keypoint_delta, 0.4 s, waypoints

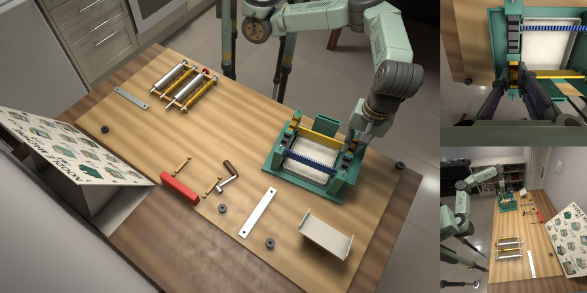R 337 668 436, -1 100 1, -88 -2 48, 15. Base. Camera 795, -3 83 55, 100 3 0

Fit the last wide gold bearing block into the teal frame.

R500500500509500495491500505 B500500500
